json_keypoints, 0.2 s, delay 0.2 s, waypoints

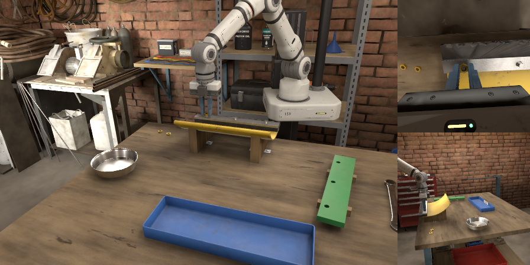R 479 -415 102, -1 0 -100, 27 96 0, 16. Base. Camera 1567 -335 529, -90 -9 -43, -8 100 -4
{"arm": {"points": [480.1, -415.5, 222.1, 474.3, -432.5, 102.1, 484.0, -397.7, 102.1]}, "base": [0.0, 0.0, 0.000]}

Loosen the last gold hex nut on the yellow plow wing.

{"arm": {"points": [480.5, -415.0, 221.5, 489.1, -425.6, 101.4, 471.8, -403.4, 101.5]}}
